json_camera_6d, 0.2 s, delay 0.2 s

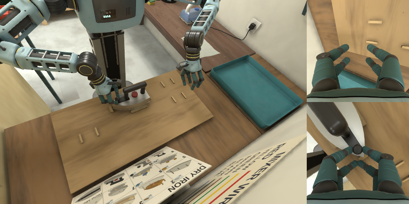R -193 -13 727, 21 56 80, -10 82 -56, 16, tips 19 -17 130, 19 16 131, -19 6 127, -19 -7 127. L 194 -91 775, 9 81 57, -50 -46 73, 40, tips 19 28 131, 19 -28 131, -19 -28 131, -19 28 131. Base. Camera 1507, 13 -54 -83
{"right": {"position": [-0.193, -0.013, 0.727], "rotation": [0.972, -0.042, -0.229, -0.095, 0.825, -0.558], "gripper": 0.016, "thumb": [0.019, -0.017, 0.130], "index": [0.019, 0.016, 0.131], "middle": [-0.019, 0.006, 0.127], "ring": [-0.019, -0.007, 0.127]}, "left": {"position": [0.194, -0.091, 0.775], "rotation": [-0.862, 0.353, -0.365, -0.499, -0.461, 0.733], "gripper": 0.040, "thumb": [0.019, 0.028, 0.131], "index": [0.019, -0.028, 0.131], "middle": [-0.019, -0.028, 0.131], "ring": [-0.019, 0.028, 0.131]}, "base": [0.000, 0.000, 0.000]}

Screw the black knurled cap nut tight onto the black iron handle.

{"right": {"position": [-0.188, -0.023, 0.732], "rotation": [0.753, 0.376, -0.540, -0.642, 0.598, -0.480], "gripper": 0.003, "thumb": [0.018, -0.016, 0.130], "index": [0.019, 0.015, 0.130], "middle": [-0.019, 0.006, 0.127], "ring": [-0.019, -0.007, 0.127]}, "left": {"position": [0.194, -0.091, 0.775], "rotation": [-0.861, 0.353, -0.365, -0.500, -0.461, 0.733], "gripper": 0.040, "thumb": [0.019, 0.028, 0.131], "index": [0.019, -0.028, 0.131], "middle": [-0.019, -0.028, 0.131], "ring": [-0.019, 0.028, 0.131]}, "base": [0.000, 0.000, 0.000]}
